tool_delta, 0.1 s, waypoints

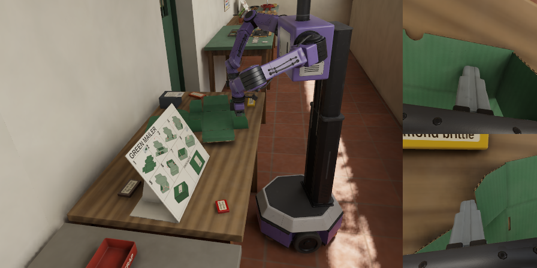R 142 742 1771, 1 97 -26, 0 -26 -97, 0. L 141 766 1497, 0 100 -1, 0 -1 -100, 0. Base. Camera 781, -4 48 88, 100 8 0

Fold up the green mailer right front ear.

R499561490477499500500 L500500504501500500500 B500500500
